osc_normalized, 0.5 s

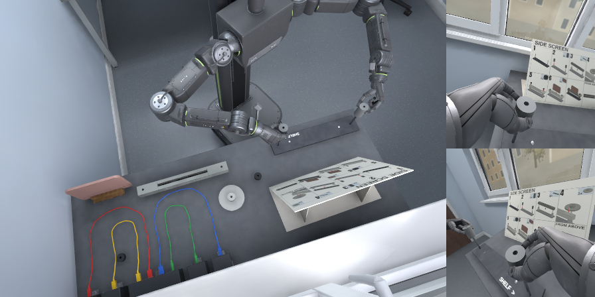R 456 -196 175, 2 79 -61, 100 -3 -1, 19, tips 13 16 104, 13 58 105, 5 38 53, -9 36 47, -18 35 42. L 588 135 147, -5 -79 -61, -100 6 0, 18, tips 12 -17 104, 13 -59 105, 5 -38 53, -9 -36 47, -18 -36 43. Base. Camera 709 -625 1135, -33 19 -92, 62 78 -6

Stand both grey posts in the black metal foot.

[0.004, 0.003, -0.456, 0.000, 0.000, 0.000, 0.90, 0.000, 0.000, 0.000, 0.000, 0.000, 0.000, 0.000, 0.000, 0.000, 0.000, 0.000, 0.000, 0.000, 0.000, 0.000, 0.002, 0.001, -0.356, 0.000, 0.000, 0.000, 0.92, 0.000, 0.000, 0.000, 0.000, 0.000, 0.000, 0.000, 0.000, 0.000, 0.000, 0.000, 0.000, 0.000, 0.000, 0.000, 0.000, 0.000, 0.000]
